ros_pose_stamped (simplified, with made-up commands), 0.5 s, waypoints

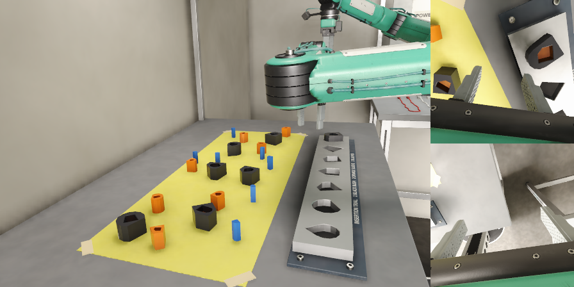R 480 -346 266, 0 0 -100, 0 -100 0, 110. L 481 -3 72, -1 1 -100, -89 45 1, 60. Base. Camera 309 1012 326, 43 -86 -29, -90 -43 -5
right_pose: {position: {x: 0.4803, y: -0.3457, z: 0.2664}, orientation: {x: 1.000, y: 0.000, z: -0.001, w: 0.000}}
right_gripper: {position: 0.1100}
left_pose: {position: {x: 0.4807, y: -0.0032, z: 0.0724}, orientation: {x: 0.524, y: -0.852, z: -0.004, w: 0.001}}
left_gripper: {position: 0.0597}
base: {forward: 0.0000, left: 0.0000, turn_left: 0.000}

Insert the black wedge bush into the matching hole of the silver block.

right_pose: {position: {x: 0.4802, y: -0.3450, z: 0.2666}, orientation: {x: 1.000, y: 0.000, z: -0.003, w: 0.003}}
left_pose: {position: {x: 0.5477, y: -0.0045, z: 0.0724}, orientation: {x: 0.102, y: -0.995, z: -0.002, w: 0.000}}
base: {forward: -0.0008, left: -0.0006, turn_left: -0.001}
